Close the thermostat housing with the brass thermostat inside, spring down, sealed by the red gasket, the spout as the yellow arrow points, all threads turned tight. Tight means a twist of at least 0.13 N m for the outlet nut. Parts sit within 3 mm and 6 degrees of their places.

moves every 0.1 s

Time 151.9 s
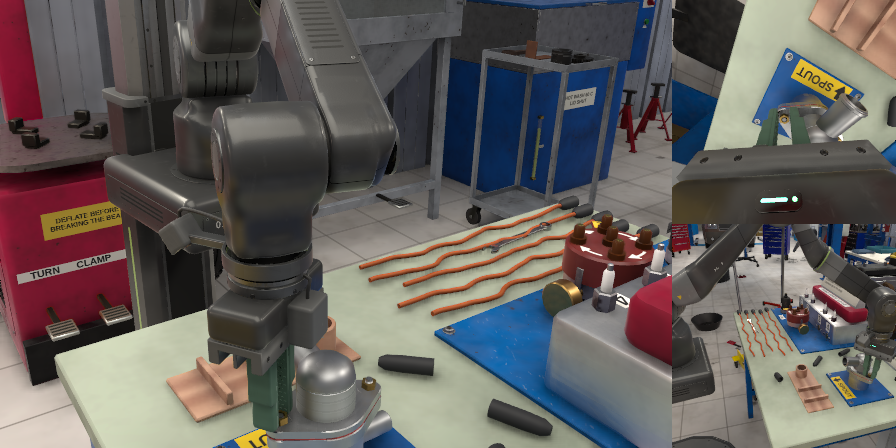C523 R486596369500600500544500590021e480479441

hold
hold
hold
R500498501500496500500
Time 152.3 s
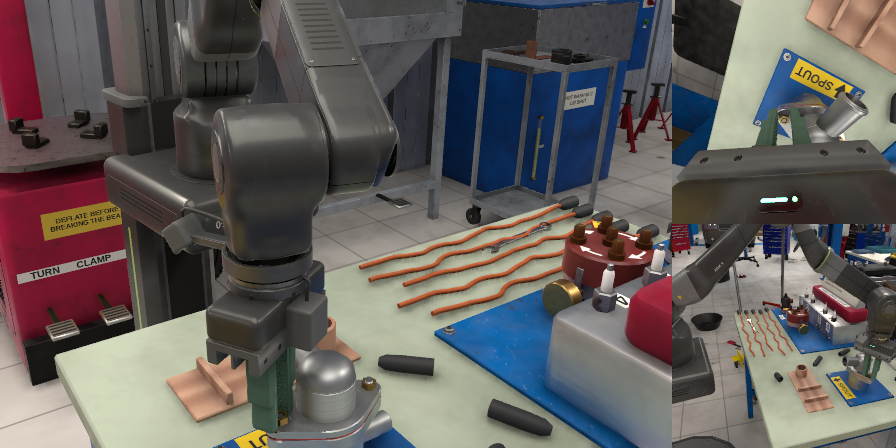C523 R486596369500600500545500589017e480480441

R500498500500477500500
R500497499500456500500
R500498498500447500500
R500499498500446500500
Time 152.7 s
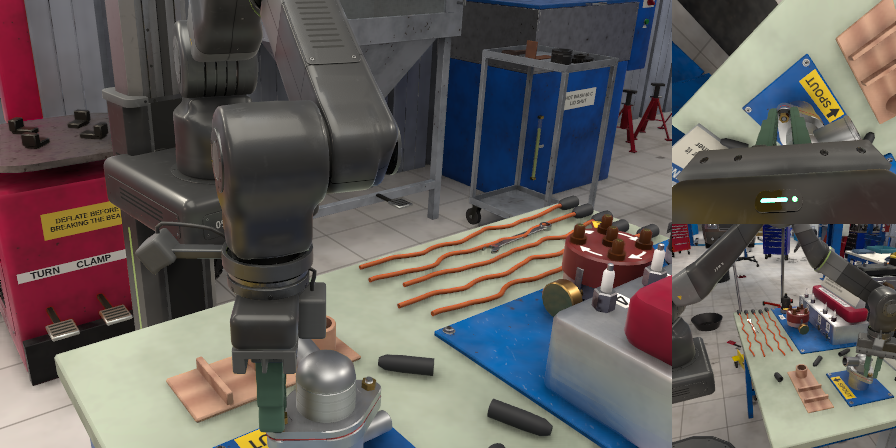C523 R486595368500600500491500600017e480480441

R501499499500445500500
R501499499500445500500
R502499499500445500500
R503499499500445500500
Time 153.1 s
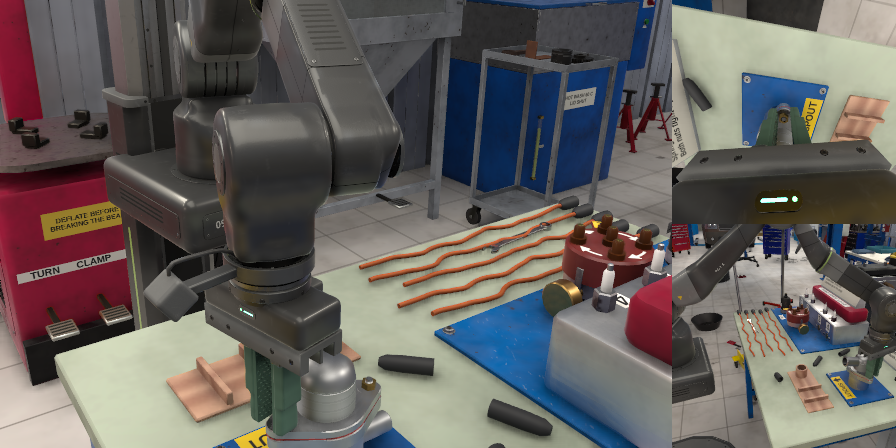C523 R486595367500600500420500560017e481481440

R503499500500445499500
R503499501500449499483
R501499501500468500500
hold
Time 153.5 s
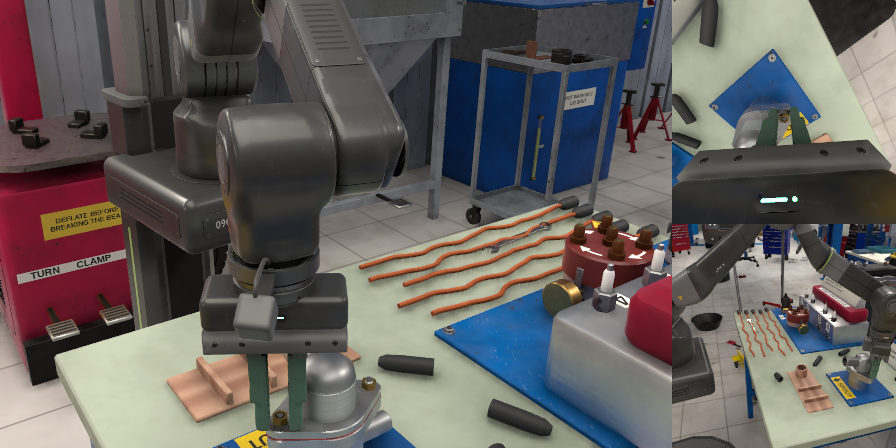C523 R487595366500600500400500496017e481481440

hold
R500499502
hold
R500499502500503500500
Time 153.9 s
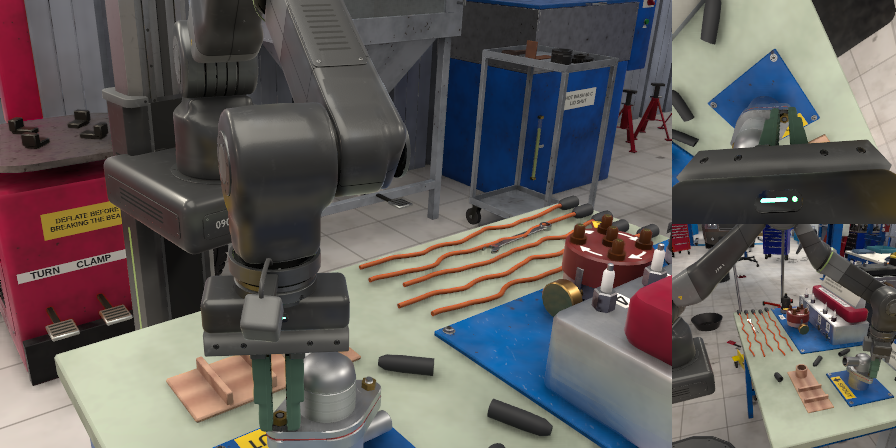C523 R488595366500600500400500495011e481481440

R499499502499523500500
R497499502499544500500
R497499503500553500500
R497499503500555500500
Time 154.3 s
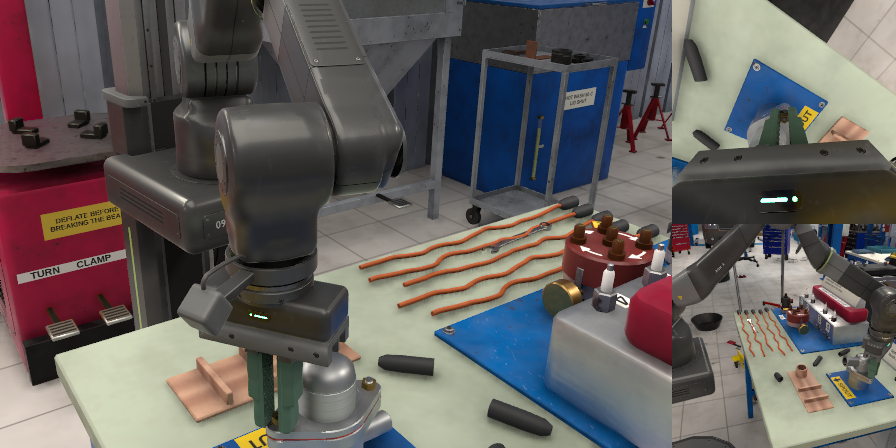C523 R487595367500600500412500547011e481481440

R498499504500556500500
R498499504500556500500
R499499504500555500500
R499499505500555500500
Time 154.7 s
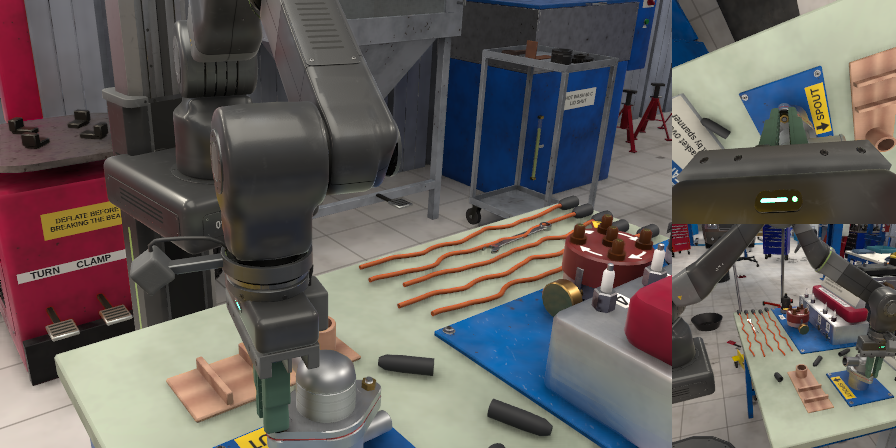C523 R486595368500600500476500597011e480480441

R500499505500555500500
R500499504500551500510
R500499503500532500506
R500499502
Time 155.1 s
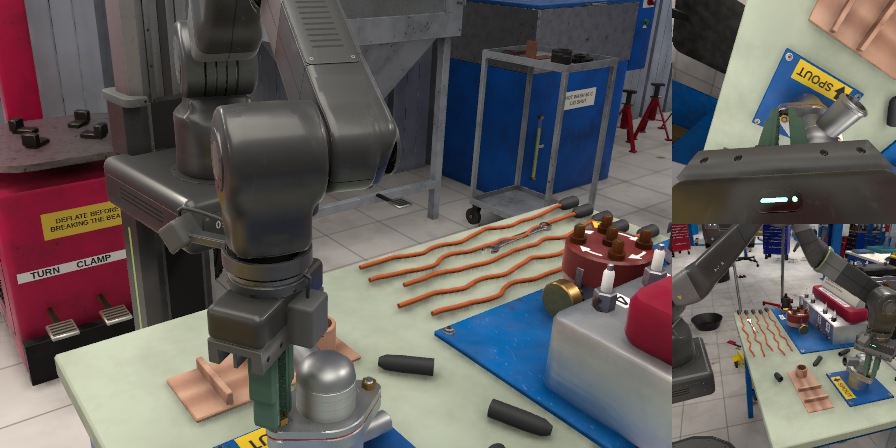C523 R486595369500600500544500590020e480479441

hold
hold
hold
hold
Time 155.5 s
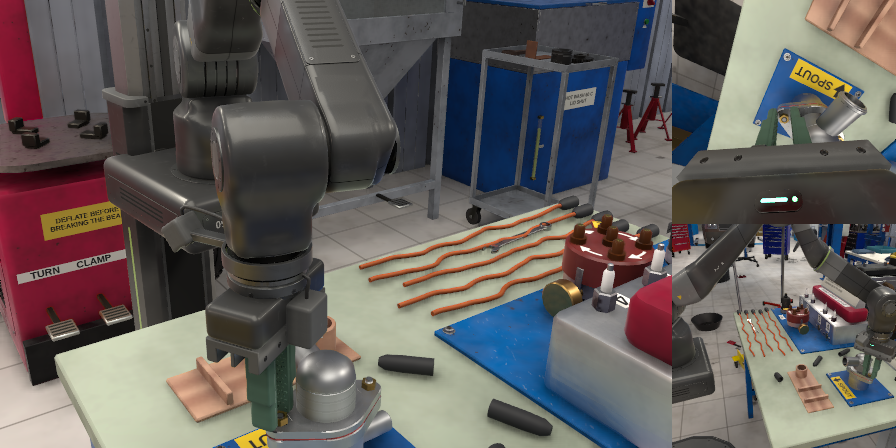C523 R486595369500600500545500590017e480479441

R500499501500493500500
R500499500500485500500
R500499500500482500500
R500499500500482500500
